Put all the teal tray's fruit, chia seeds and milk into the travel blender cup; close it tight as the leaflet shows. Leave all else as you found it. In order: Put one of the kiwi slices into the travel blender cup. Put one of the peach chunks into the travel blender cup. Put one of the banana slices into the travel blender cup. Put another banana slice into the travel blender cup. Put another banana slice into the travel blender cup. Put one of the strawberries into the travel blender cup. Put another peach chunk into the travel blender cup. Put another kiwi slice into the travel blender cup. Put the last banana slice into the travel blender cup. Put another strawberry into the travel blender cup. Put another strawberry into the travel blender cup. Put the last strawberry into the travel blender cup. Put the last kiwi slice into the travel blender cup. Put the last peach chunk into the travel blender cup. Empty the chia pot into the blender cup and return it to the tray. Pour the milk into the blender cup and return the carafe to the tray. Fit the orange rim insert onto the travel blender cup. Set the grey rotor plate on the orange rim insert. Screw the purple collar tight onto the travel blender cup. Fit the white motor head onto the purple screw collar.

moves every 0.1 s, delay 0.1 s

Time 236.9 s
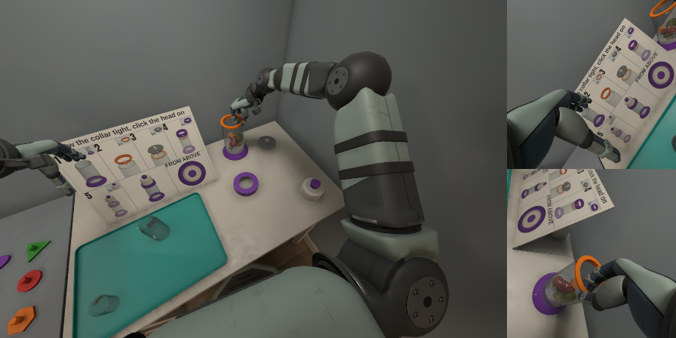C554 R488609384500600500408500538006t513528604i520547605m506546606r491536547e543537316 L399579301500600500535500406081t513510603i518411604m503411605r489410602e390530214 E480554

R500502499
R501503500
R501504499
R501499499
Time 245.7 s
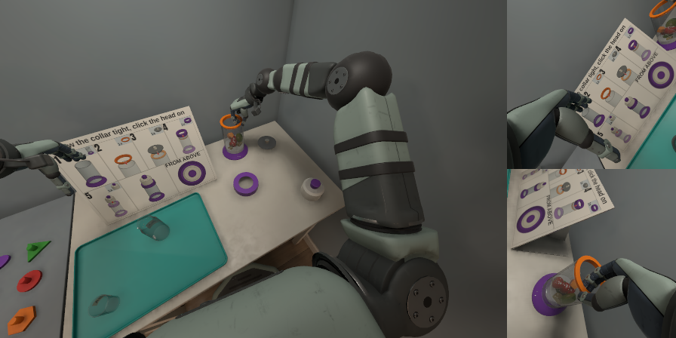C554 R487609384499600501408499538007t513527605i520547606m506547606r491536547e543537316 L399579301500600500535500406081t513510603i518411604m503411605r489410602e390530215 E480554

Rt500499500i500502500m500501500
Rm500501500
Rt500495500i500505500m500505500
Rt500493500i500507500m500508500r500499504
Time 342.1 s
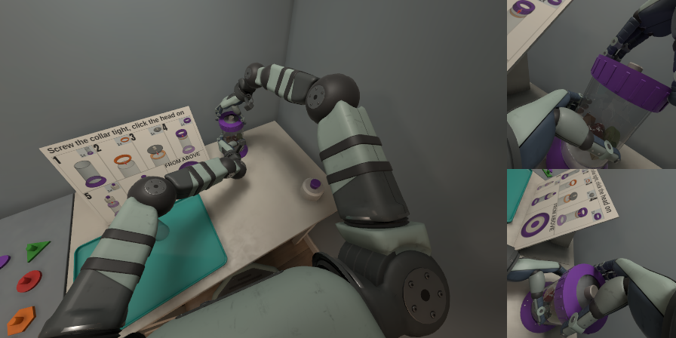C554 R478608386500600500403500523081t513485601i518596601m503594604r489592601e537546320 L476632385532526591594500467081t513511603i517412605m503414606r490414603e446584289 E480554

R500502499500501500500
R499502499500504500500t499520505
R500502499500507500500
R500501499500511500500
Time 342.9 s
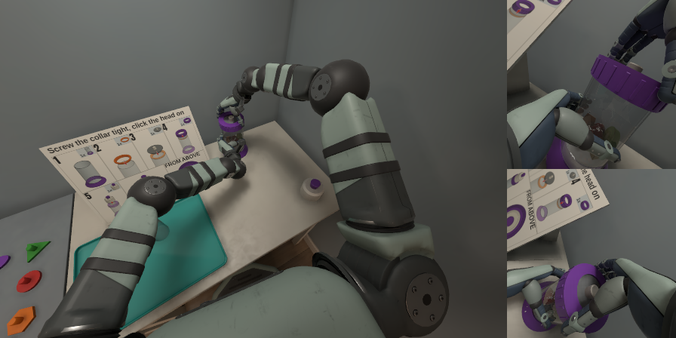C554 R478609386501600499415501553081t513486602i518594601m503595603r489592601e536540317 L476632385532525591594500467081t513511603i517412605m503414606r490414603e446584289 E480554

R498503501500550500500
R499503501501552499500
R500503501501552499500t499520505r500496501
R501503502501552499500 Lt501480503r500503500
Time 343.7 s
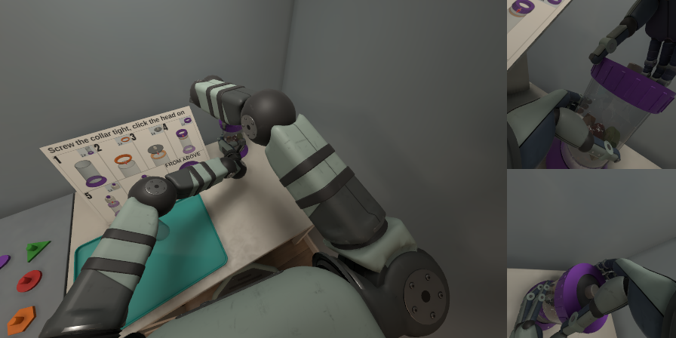C554 R477609388500600499537501593081t513485601i518594601m504594603r490591601e507546306 L477632386532525591594500467081t513510603i517413605m503414606r489414602e447584289 E480554

R501503498501509500500
Re495515501
hold
Rt500520505i499497501m499491502r501497501
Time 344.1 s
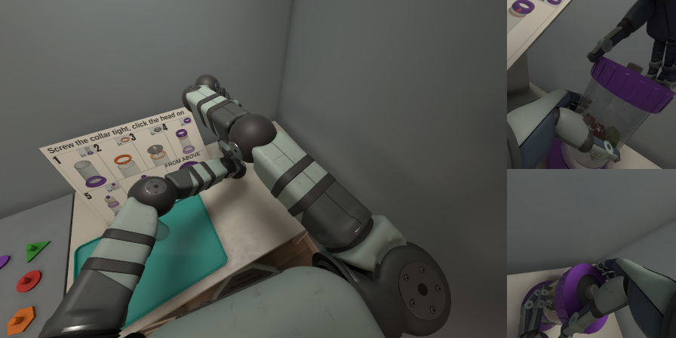C554 R477609388500600500549500587081t512484601i518594601m504594603r489591601e501557305 L476632385532525591594500467081t513510603i517412605m503414606r489414602e446584289 E480554

hold
hold
R501500498500500500500
hold
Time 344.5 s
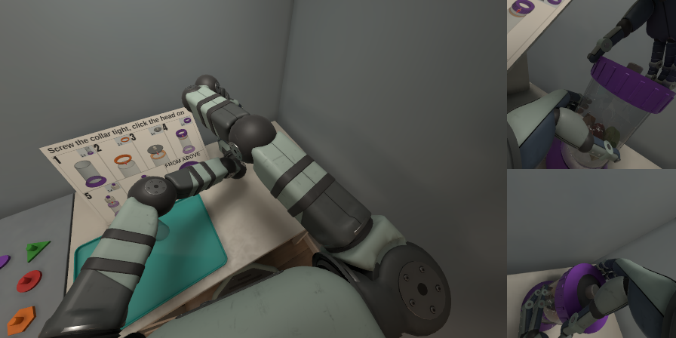C554 R477609388500600499549500587081t513485601i518594601m503594603r490592601e500557306 L476632385532525591594500467081t513510603i517412605m503414606r489414602e446584289 E480554

hold
Ri499496501r501495502
R501499498500500500500
hold
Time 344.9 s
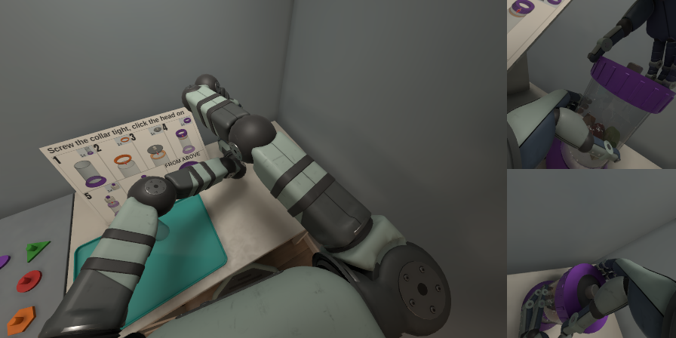C554 R477609388500600499548501588081t513486602i518594601m503594603r489592601e500557305 L476632385532525591594500467081t513510603i517412605m503414606r489414602e446584289 E480554

Rt500518505r501494502
hold
hold
R501502497501499500500t500510503i499498501m500495501r501497501
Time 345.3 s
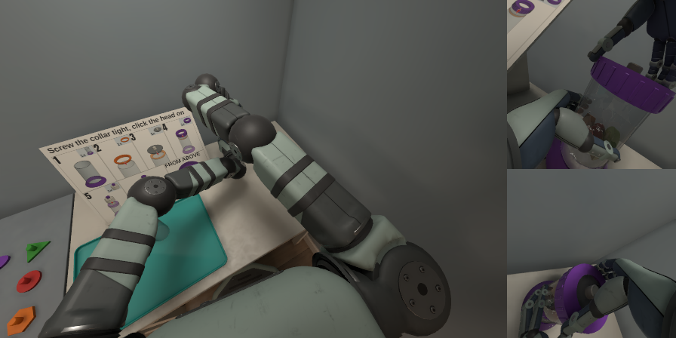C554 R477608388500600499548501588081t513485601i517594601m503594604r489592602e500557305 L476632385532525591594500467081t513510603i517412605m503414606r489414602e446584288 E480554

R501503497501498500500t500501500i500499500m500499500r500499500
R502503498500496499500t500500499i500501500m500501500r500501500 Li500508502r500504501
R502503498500491499500i500501499m500501499r500501499
R501502497500483500500t499500500i500502499m500501499r500502499
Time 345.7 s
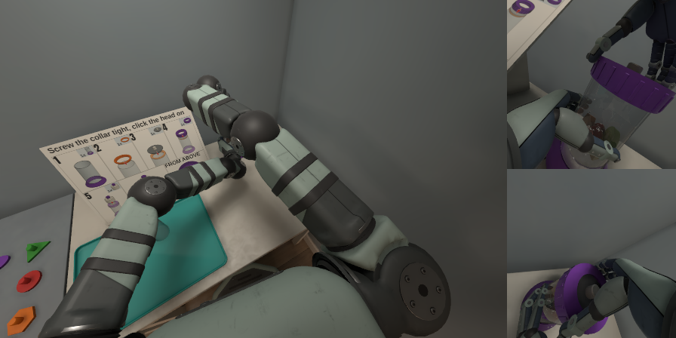C554 R477609388501600499543500590081t514483600i517595600m503595603r489592601e502555306 L476632385532525591594500467081t513510603i517413605m503414606r489414602e446584289 E480554

R501499497500474501500t498499500m500502499r500502499
R501498497500461501500t498496497i500505497m500505497r500505497
R501498495500452501500t499492494i500508495m500507495r500509494
R501498495500448501500t499493494m501505496
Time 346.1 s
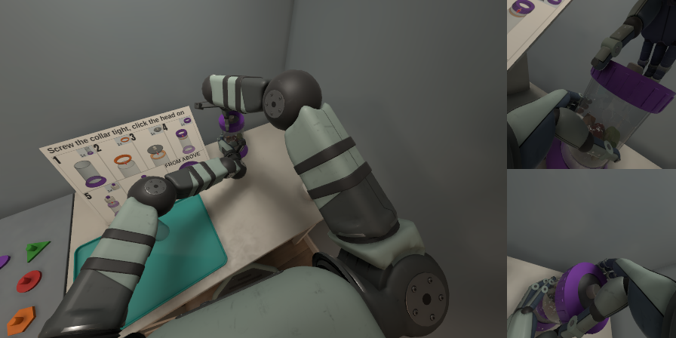C555 R477610387501600499497501600081t513481599i517598598m503598601r489596599e516540309 L476632385532525591594500467081t513510603i517413605m503414606r489415603e446584288 E480554

R501498496500448501500t499497498
R501499497500449501500t500501500i500501500
R502499497500449501500i500499501
R503499498500454501500i500498502
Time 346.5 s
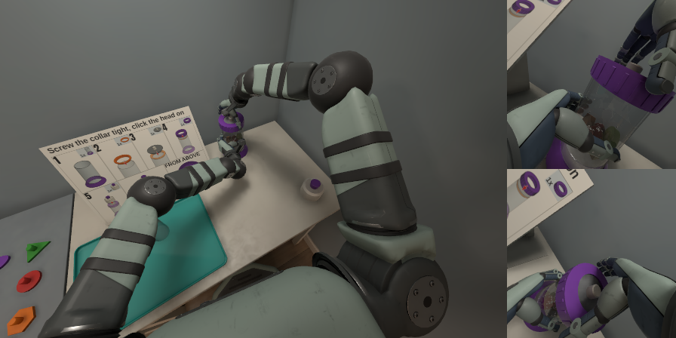C555 R477609386501600499427501569081t513477596i517604595m504602598r489602595e534536314 L476632385532526591594500467081t513510603i517413605m503414606r489414603e446584288 E480554

R503499498500463501500t500501501m500498501r501498501
R502500498500475500500t500504503i500495503m500494503r501494504
R501500498500485500500t500508505i500492505m500491506r500491506
Rt500511506i500490506m500489506r500489506
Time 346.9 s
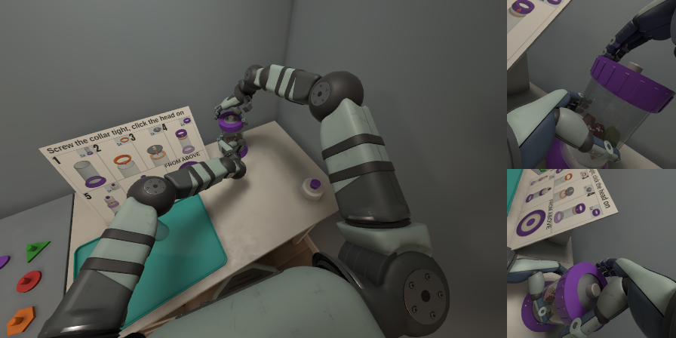C555 R478610386500600500403500526081t513479597i517600598m504599600r490599597e538545319 L476632385532526591594500467081t513510603i517413605m503414606r489414603e446584288 E480554

R500499498500500500500i500489507m500494504r500495503
Rt500503502i500499501m500499500r500496502
Rt500502500i500497501m500498500r500499500
Rt501508502i500493502m500496500r500498501
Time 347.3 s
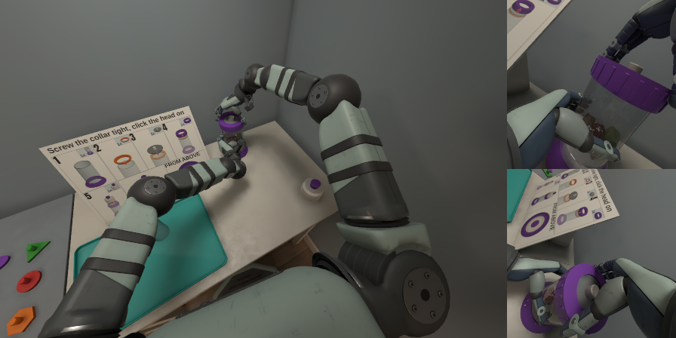C555 R478609386500600500403500523081t512483600i518596601m504595603r489592601e538547320 L476632385532526591594500467081t513510603i517413605m503414606r489414603e446584288 E480554

Rt501512503i500490503m500494501r500498501
R501501498i500491502
R501501498500501499500r500497501
R501501498500502499500
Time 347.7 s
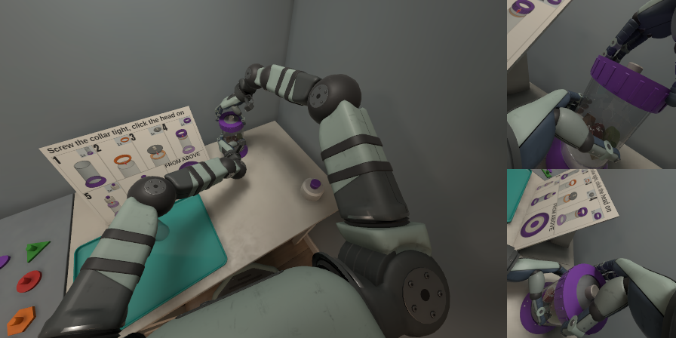C555 R478609386499600500403500523081t513485601i518594602m504594603r489592602e538547320 L476632385532526591594500467081t513510603i517413605m503414606r489414603e446584288 E480554

R500501498500504499500i499493502m500494501r500496501
R500500499500507499500t500509502
R500500499500511500500
R499501499500516500500
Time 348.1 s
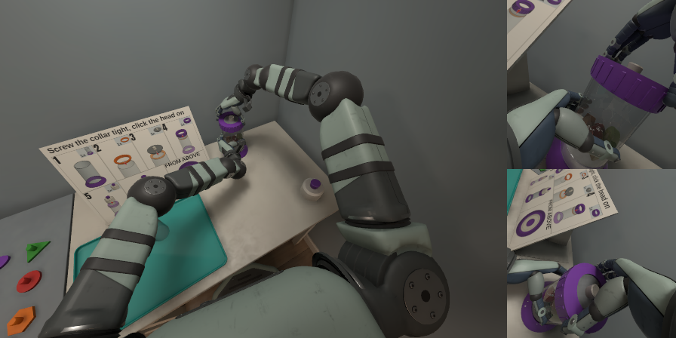C555 R478609386500600500405500530081t514486601i518594601m504595603r489592601e538545319 L476632385532526591594500467081t513510603i517413605m503414606r489414603e446584288 E480554

R499501499500524500500
R498500499500533499500t498508501m500493501
R498501500500543499500
R498501500500549499500e476492489
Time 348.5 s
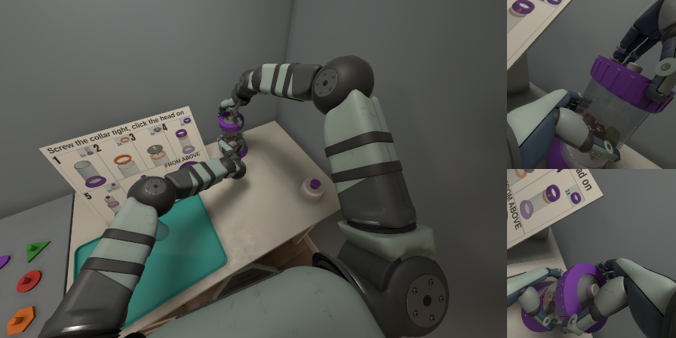C554 R477609386500600500425501567081t514487601i518594601m504595603r489592601e537538316 L476632385532526591594500467081t513510603i517413605m503414606r489414603e446584289 E480554

R498501501500552499500t497507502r501496501
R499501501500552499500
R500501502500552499500
R501502501500549499500
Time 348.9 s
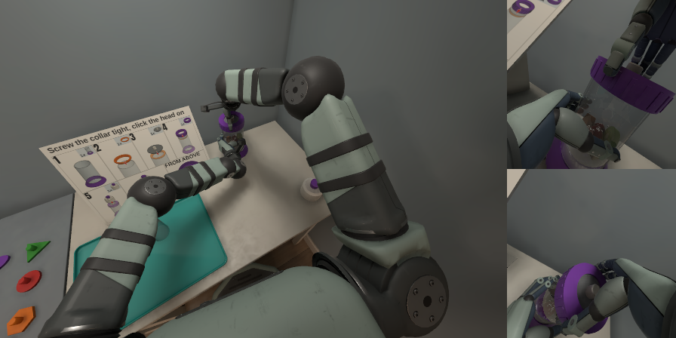C554 R477609387500600500494500600081t513485601i518594601m504594602r490592601e523536310 L476631385532526591594500467081t513510603i517413605m503414606r489414603e446584289 E480554

R502502500500538499500e451544490
R502502500500530500500t497510502i499495501r500498501e461547491
R501501498500519500500
R500501497500508500500
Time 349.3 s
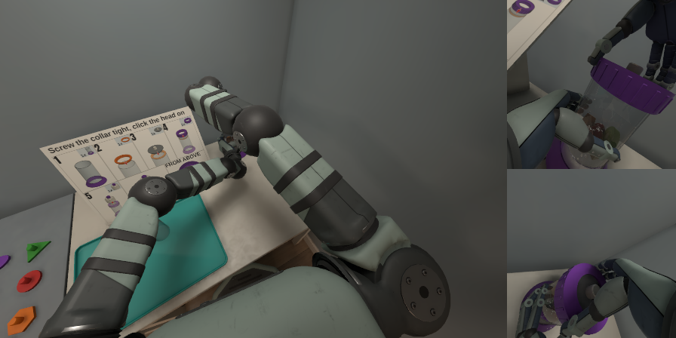C554 R477609388500600500546500589081t513485601i518593601m504594603r490592601e503553306 L477632385532525591594500467081t513510603i517413605m503414606r489414603e447584289 E480554

hold
Rt499508502i499494502m500493502r500495501
hold
hold
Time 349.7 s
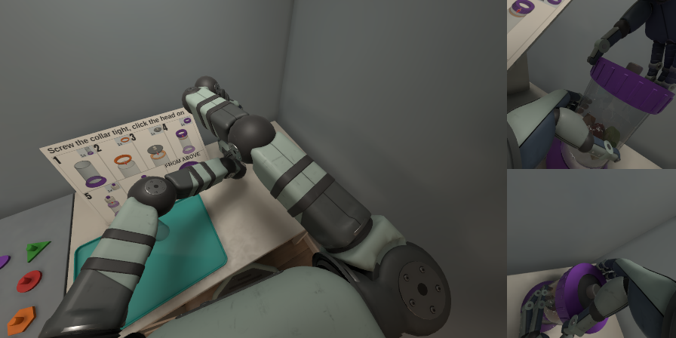C554 R477609388500600500550500587081t512486601i518593601m504595603r490592601e500557305 L476632385532526591594500467081t513510603i517413605m503414606r489414603e446584289 E480554

Rr500497501
hold
hold
R501501497499498500500i499495502r500497501
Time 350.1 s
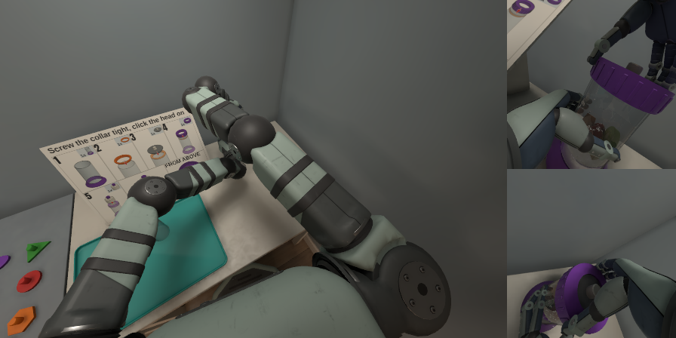C554 R477609388500600500550500587081t512486601i518593601m504594603r490592601e500557305 L476632385532525591594500467081t513510603i517413605m503414606r489414603e446584288 E480554

R500501497499497500500t498503501i500498501m500497501r500499500
R501501498500495500500t499500500i500499500m501500500r501500500
R501501497500491500500t499499500i500500499m500501500r500501500
R501501497499483500500t499499499i500501499m500501499r500501499
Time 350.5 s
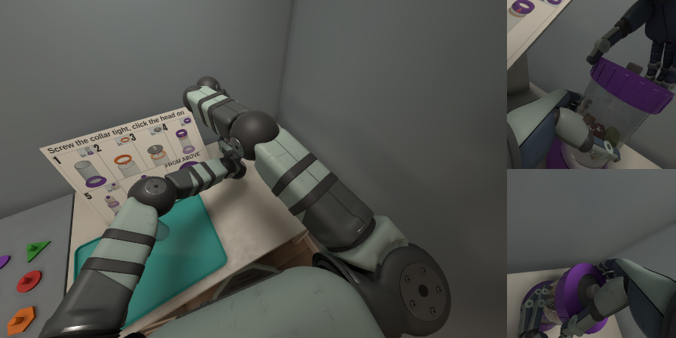C554 R477610388501600500545500589081t513484601i517594601m504595603r490593601e501555305 L476632385532525591594500467081t513510603i517413605m503414606r489414603e446584289 E480554

R501500497499473500500m500501499r500501499 Lt501480503m499507500r501504501
R500499497500462501500t498499499i500502499m500502498r500502498
R500498496500453502500t498495497i500506497m500506496r500506496
R500498495500449502500t503493495i500507496r500508495
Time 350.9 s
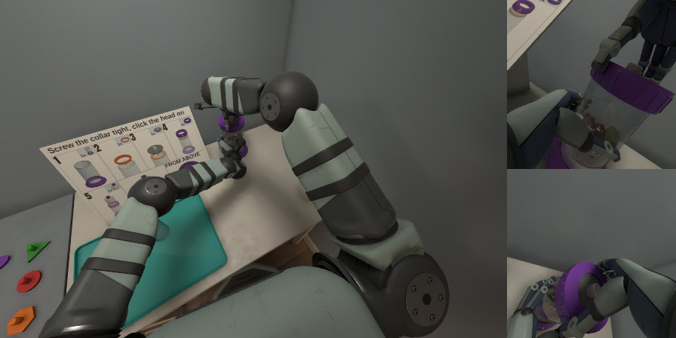C554 R477610387501600499500501600081t513483600i517596599m504597601r490594600e515540308 L476632385532526591594500467081t513510603i517413605m503414606r490414603e446584288 E480554

R500498496500449501500t499495496r500507496
R501498497500449501500t500498498
R502498497500450501500i500500501
R502499498500455501500i500499501
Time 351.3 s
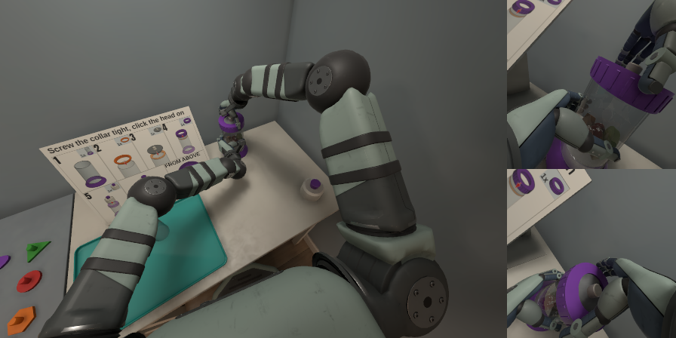C554 R477610386501600499431501572081t513478596i517602596m504602598r490602595e533535313 L476632385532526591594500467081t513510603i517412605m503414606r490414603e446584288 E480554

R502499498500463501500t500502502m499498502r500498501
R502499498500475500500t500505504i500496503m499494504r500495504
R501499498500486500500t500509505i500493504m500491505r500491506
Rt500511506i500490506m500489505r500489506
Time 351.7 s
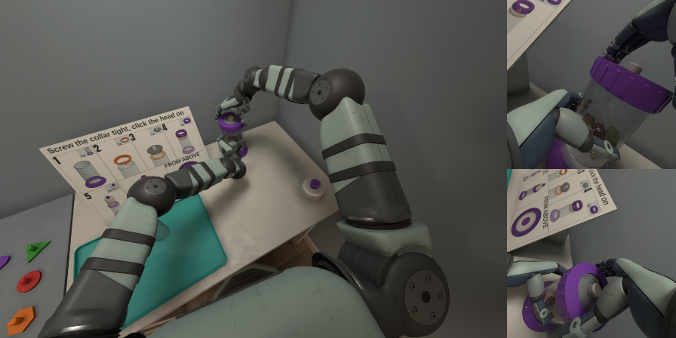C555 R478610386501600499405501532081t513480598i517600598m503599601r490599597e537544319 L476632385532526591594500467081t513510603i517412605m503414606r490414603e446584288 E480554

R500499499500500500500i500491505m500494503r500494503
R500499498500502500500t500503501i500498501m500498500r500497501
Rt501510502i500493502m500496500
Rt502521504i499487503m500492500r500496501
